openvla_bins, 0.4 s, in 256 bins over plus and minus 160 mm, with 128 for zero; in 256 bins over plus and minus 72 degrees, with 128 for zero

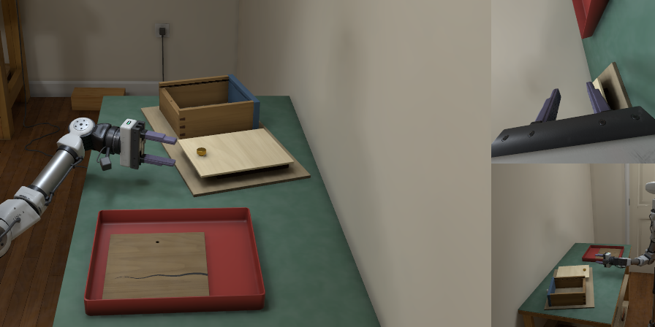R -181 -29 1614, 97 19 -13, -10 86 51, 50. Base. Camera 865, 4 -88 -48

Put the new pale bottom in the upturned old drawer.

128 119 155 128 104 112 116 128 128 128
